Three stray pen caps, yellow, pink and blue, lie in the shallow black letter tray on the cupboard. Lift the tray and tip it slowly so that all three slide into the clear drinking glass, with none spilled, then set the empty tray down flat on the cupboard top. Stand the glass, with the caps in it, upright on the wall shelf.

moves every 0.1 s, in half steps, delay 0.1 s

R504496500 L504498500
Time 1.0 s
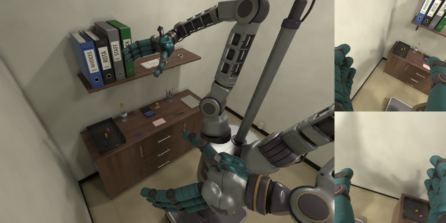C540 R465607472436533431424486564202t500381732i537616735m500616735r463616735e588535455 L505625325424539553549479585201t500620732i537383734m500383734r463383734e653541332

R504500500 L504500500
R504508502e500510500 L502506502e500510500
R502518502e498522500 L502516502e500522500
R502528502e500532500 L502528502e500532500
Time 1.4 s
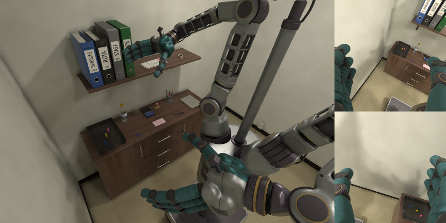C540 R465610472436533431424486564202t500381732i537616735m500616735r463616735e588537454 L505627325425539553549479585201t500620732i537383734m500383734r463383734e653543332

R502534500e500538502 L504534500e500538500
R504544500e498542502 L504544502e498542498
R504552502e496544504 L504552502e495544494
R504546502e498544502 L502548502e496544496
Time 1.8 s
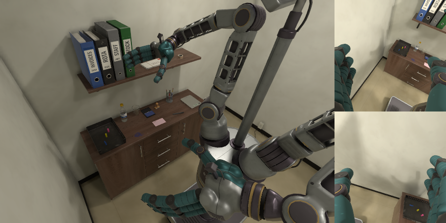C540 R465621472436533431424486564202t500381732i537616735m500616735r463616735e587546455 L505639325424539553549479585201t500620732i537383734m500383734r463383734e653551332

R502542502e498544502 L502544500e498544498
R502540502e500544500 L504540500e500544500
R504542502e500544500 L504540502e500544500
R504538500e502544498 L504538502e500544502
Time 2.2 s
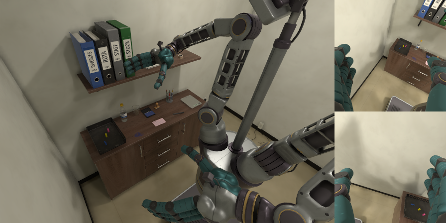C540 R464629472436533431424486564202t500381732i537616735m500616735r463616735e587555455 L505647324424539553549479585201t500620732i537383734m500383734r463383734e653561332

R504540500e500544498 L504540502e500544500
R504542500e500544500 L502540500e500544498
R504540502e500544500 L502540500e500544500
R502540502e500544500 L502540500e498544500
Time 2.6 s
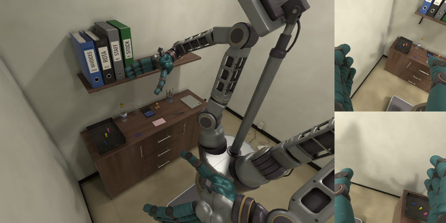C540 R465639472436533431424486564202t500381732i537616735m500616735r463616735e587564455 L505657324424539553549479585201t500620732i537383734m500383734r463383734e653570332

R502542502e498544500 L504542502e500544500
R502540500e500544500 L504540502e500544500
R504538500e500544500 L502540502e500544500
R504538502e500544500 L502538500e500544500
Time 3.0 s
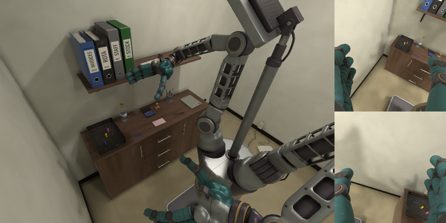C540 R465647472436533431424486564202t500381732i537616735m500616735r463616735e587573455 L505665325424539553549479585201t500620732i537383734m500383734r463383734e653579332

R504542502e500544500 L502542502e498544498
R502542500e500544500 L504540500e500544500
R502540500e500544500 L504540502e500544500
R502540502e500544500 L504540500e500544500
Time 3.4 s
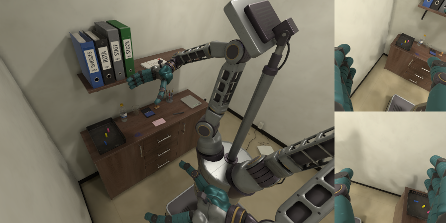C540 R464656472436533431424486564202t500381732i537616735m500616735r463616735e587583455 L505674324424539553549479585201t500620732i537383734m500383734r463383734e653588332

R504542502e500544500 L502542502e498544500
R504540502e500544500 L502540500e500544500
R502534500e502544498 L502534502e502544502
R502526500e504542496 L504526500e506542503
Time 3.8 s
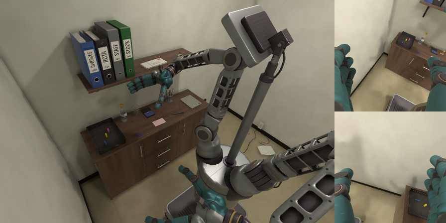C540 R464665472436533431424486564202t500381732i537616735m500616735r463616735e587592455 L505683325424539553549479585201t500620732i537383734m500383734r463383734e653597332

R504516500e502530496 L504516500e504530504
R504506502 L504506500
hold
hold
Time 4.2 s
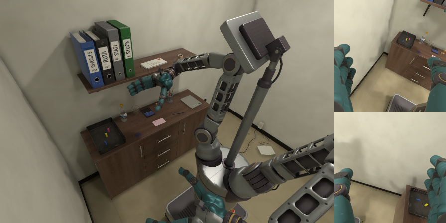C540 R465667472436533431424486564202t500381732i537616735m500616735r463616735e588595454 L505685324424538553549479585201t500620732i537383734m500383734r463383734e654601332

hold
hold
R499514510499504494500t500502500i500498500m500498500r500498500 L492516503498500496500t500498500i500502500m500502500r500502500
R494532521501508488500t500507500i500493500m500493500r500493500 L482536504495500490500t500492500i500508500m500508500r500508500
